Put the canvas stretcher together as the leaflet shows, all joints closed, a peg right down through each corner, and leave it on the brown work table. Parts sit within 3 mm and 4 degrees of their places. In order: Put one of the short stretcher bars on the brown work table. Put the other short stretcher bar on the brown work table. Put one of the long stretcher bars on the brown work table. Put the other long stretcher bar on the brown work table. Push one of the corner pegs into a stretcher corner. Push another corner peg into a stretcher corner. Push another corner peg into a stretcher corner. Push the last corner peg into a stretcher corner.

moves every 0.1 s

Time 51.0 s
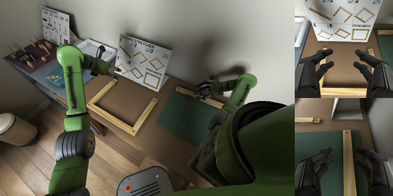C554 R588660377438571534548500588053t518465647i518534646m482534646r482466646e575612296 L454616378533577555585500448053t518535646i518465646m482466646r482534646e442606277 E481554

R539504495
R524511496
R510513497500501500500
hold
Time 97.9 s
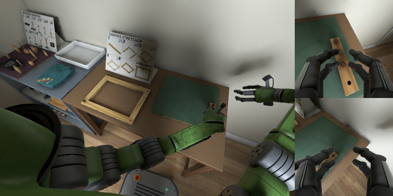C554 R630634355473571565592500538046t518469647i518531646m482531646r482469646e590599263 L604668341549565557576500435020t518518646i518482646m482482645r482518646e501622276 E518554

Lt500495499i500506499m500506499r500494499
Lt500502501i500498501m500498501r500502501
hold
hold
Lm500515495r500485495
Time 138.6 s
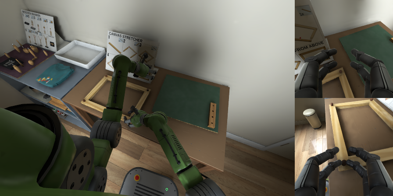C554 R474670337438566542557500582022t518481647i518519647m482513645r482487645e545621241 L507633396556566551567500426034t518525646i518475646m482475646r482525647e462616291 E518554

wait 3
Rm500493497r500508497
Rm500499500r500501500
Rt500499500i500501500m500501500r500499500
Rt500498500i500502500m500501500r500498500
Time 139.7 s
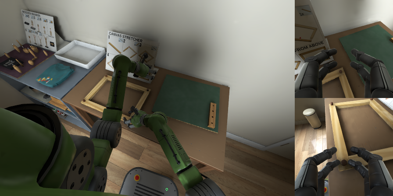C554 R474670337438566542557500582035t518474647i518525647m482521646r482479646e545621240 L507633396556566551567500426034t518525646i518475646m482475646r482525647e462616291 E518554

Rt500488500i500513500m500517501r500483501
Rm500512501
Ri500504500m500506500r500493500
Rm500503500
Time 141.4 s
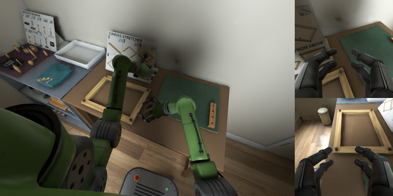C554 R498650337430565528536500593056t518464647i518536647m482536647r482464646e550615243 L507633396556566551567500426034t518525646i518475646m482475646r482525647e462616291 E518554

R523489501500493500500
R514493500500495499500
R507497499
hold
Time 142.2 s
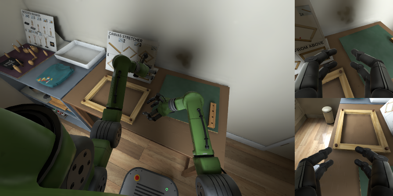C554 R503648337429566523531500595056t518464647i518536647m482536647r482464646e551613246 L507633396556566551567500426034t518525646i518475646m482475646r482525647e462616291 E518554

hold
hold
hold
hold
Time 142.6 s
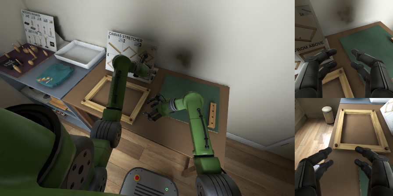C554 R503648337429566523531500595056t518464647i518536647m482536647r482464646e551613246 L507633396556566551567500426034t518525646i518475646m482475646r482525647e462616291 E518554

done
